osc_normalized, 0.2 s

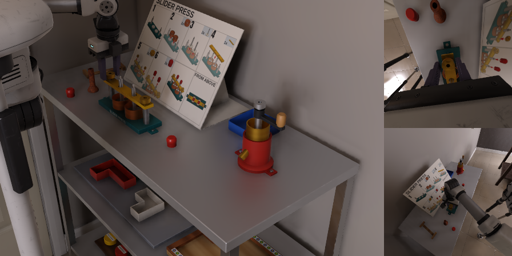R 640 113 101, 2 8 -100, 98 -18 0, 37. Base. Camera -301 -924 745, 68 52 -52, 61 -79 -1

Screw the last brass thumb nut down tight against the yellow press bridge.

[0.001, 0.005, 0.000, -0.098, 0.002, 0.413, 0.33, 0.000, 0.000, 0.000]
